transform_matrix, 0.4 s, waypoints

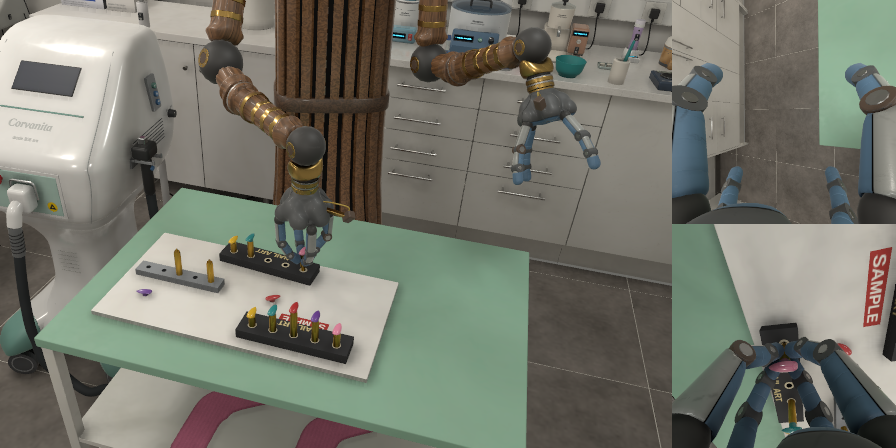R 643 -132 866, 0 0 -100, 21 -98 0, 9, tips 0 -14 179, 15 0 179, 0 15 180, -13 0 178. L 625 440 1079, 54 19 -82, 31 -95 -2, 195, tips 0 110 179, 110 0 179, 0 -110 179, -110 0 179. Base. Camera 1797 -212 1721, -83 11 -55, 10 99 4
right matrix: 0.977 0.213 -0.003 0.643 0.213 -0.977 -0.002 -0.132 -0.003 0.001 -1.000 0.866; gripper: 0.009; thumb: 0.000 -0.014 0.179; index: 0.015 0.000 0.179; middle: 0.000 0.015 0.180; ring: -0.013 0.000 0.178
left matrix: 0.782 0.310 0.541 0.625 0.244 -0.951 0.193 0.440 0.573 -0.019 -0.819 1.079; gripper: 0.195; thumb: 0.000 0.110 0.179; index: 0.110 0.000 0.179; middle: 0.000 -0.110 0.179; ring: -0.110 0.000 0.179
base: 0.000 0.000 0.000

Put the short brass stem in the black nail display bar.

right matrix: 0.973 0.230 0.000 0.643 0.230 -0.973 -0.001 -0.132 0.000 0.001 -1.000 0.854; gripper: 0.000; thumb: 0.000 0.002 0.169; index: -0.007 0.000 0.165; middle: 0.001 -0.010 0.164; ring: 0.005 0.001 0.166
left matrix: 0.782 0.310 0.541 0.625 0.243 -0.951 0.193 0.440 0.574 -0.020 -0.819 1.079
base: 0.000 0.000 0.001
